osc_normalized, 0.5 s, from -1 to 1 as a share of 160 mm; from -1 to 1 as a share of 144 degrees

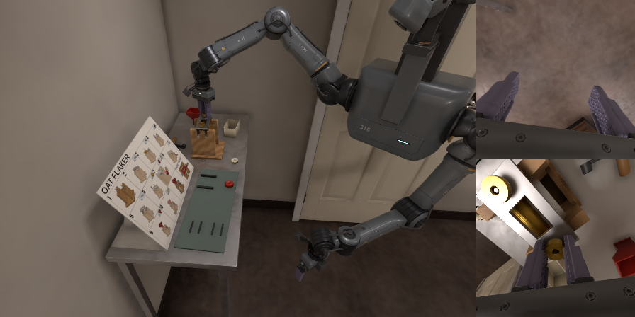R 331 -705 1034, -1 0 -100, 14 -99 0, 25. L 460 -9 655, 2 -4 -100, -95 30 -3, 94. Base. Camera 1025 130 1623, -58 -52 -63, -67 74 0

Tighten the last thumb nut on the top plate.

[-0.004, -0.002, -0.007, -0.001, -0.003, -0.433, 0.58, 0.000, 0.000, 0.000, 0.000, 0.000, 0.000, -1.00, 0.000, 0.000, 0.000]
